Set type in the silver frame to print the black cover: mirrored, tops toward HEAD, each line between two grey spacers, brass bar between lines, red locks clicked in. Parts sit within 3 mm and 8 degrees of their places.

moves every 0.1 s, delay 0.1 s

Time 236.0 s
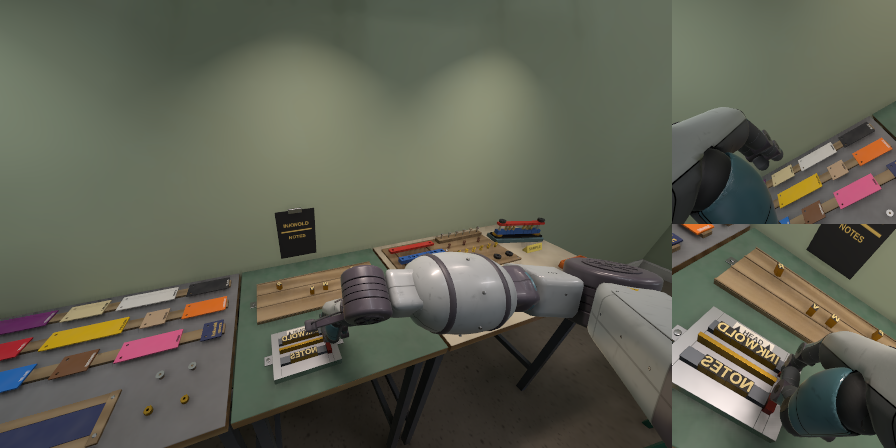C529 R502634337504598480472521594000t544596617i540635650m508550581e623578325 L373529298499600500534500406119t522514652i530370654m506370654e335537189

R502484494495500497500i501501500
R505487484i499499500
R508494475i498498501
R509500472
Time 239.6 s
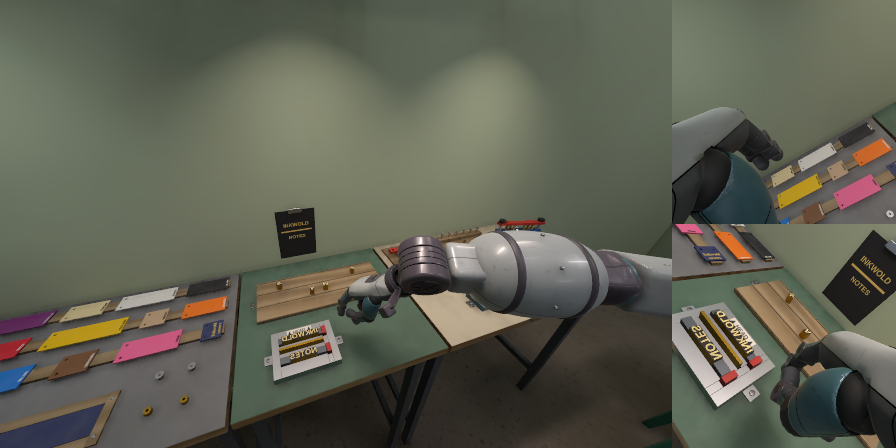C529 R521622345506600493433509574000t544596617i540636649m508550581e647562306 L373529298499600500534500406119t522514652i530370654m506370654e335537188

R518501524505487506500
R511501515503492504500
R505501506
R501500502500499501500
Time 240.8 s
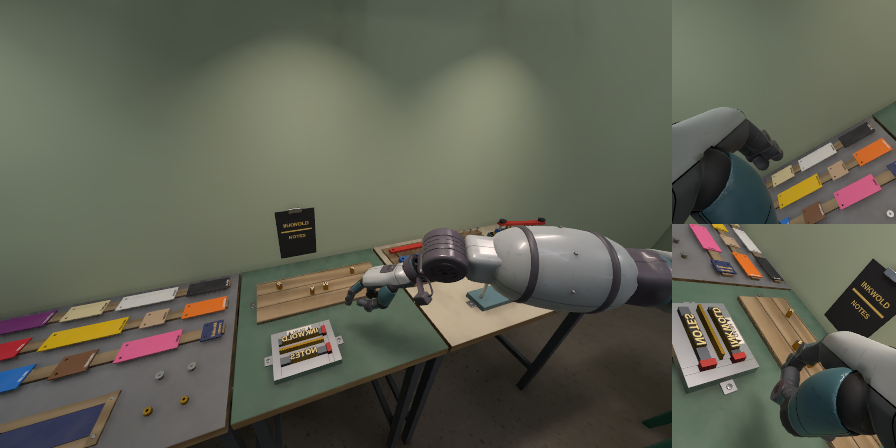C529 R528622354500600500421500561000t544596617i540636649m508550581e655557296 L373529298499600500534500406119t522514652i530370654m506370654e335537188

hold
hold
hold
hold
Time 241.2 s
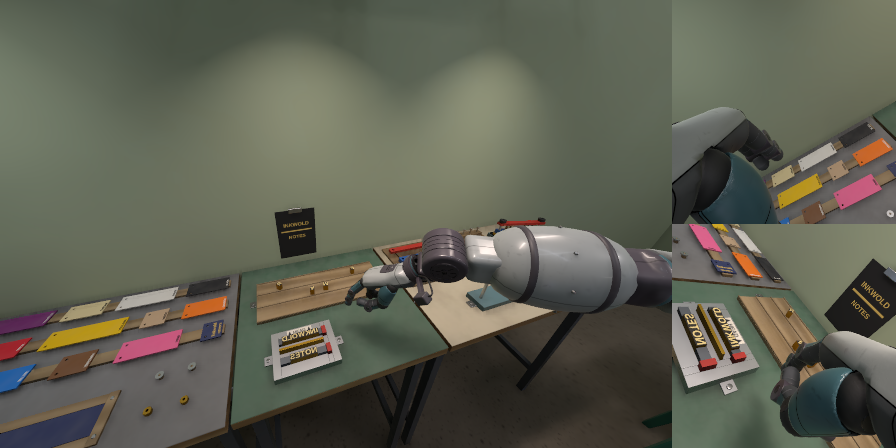C529 R528622354500600500421500561000t544596617i540636649m508550581e655557296 L373529298499600500534500406119t522514652i530370654m506370654e335537188

done
